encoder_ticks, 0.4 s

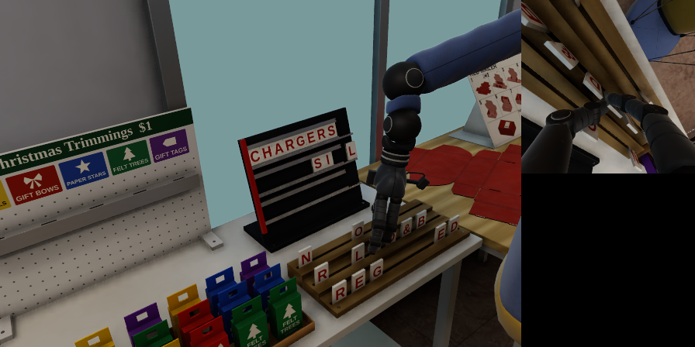R joints 65 59 -93 126 -63 -21 20, 525 -223 52, 4 24 -97, -63 76 16, 22, tips 0 -10 175, 15 8 177, -15 62 178. Torso joints 845. Camera 78 490 627, 69 -58 -43, -67 -74 -9
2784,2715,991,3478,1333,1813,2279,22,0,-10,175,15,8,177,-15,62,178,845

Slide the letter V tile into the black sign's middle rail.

2811,2725,1009,3504,1298,1841,2311,7,0,1,171,15,-8,168,-15,62,178,846
